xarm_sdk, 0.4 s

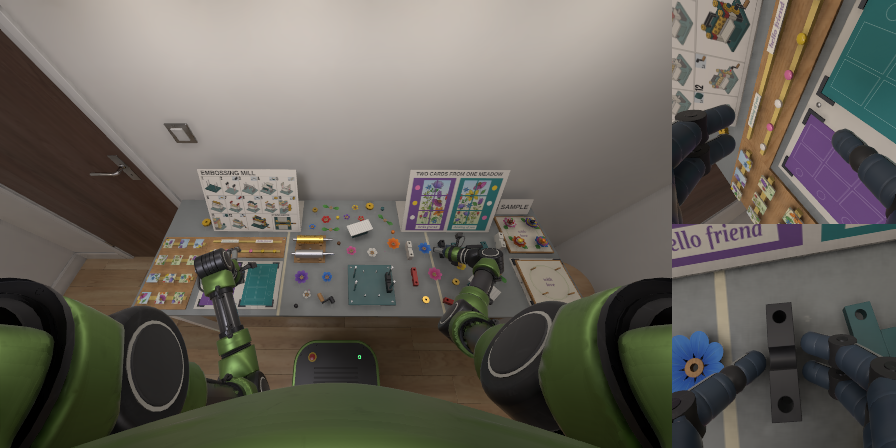R 552 -483 28, 59 -5 -81, -9 -100 0, 25, tips 0 -22 145, 12 20 147, -12 20 147. L 440 369 140, 65 20 -73, -70 -22 -68, 69, tips 0 44 145, 12 -43 147, -12 -43 147. Base. Head 0 57. Camera 102 -1 938, 54 0 -84, 0 -100 0
right.set_servo_cartesian([551.7, -483.1, 28.1, 179.9, -36.3, -5.0])
right.set_gripper_position(169)
right.move_thumb(0.0, -21.7, 145.2)
right.move_index(11.5, 20.4, 146.7)
right.move_middle(-11.5, 20.4, 146.5)
left.set_servo_cartesian([440.2, 369.3, 139.6, -137.1, 0.0, -72.9])
left.set_gripper_position(467)
left.move_thumb(0.0, 43.7, 145.4)
left.move_index(11.5, -42.7, 146.7)
left.move_middle(-11.5, -42.7, 146.7)
base.move(0.0, 0.0, 0.0)
head.move(0.0, 57.3)

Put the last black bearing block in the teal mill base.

right.set_gripper_position(72)
right.move_thumb(0.0, -14.8, 145.2)
right.move_index(11.5, 11.9, 146.7)
right.move_middle(-11.5, 11.8, 146.5)
left.set_servo_cartesian([440.3, 369.2, 139.6, -137.1, 0.0, -72.9])
left.set_gripper_position(471)
left.move_thumb(0.0, 43.9, 145.2)
left.move_index(11.5, -42.9, 146.4)
left.move_middle(-11.5, -42.9, 146.4)
base.move(0.1, 0.0, 0.0)
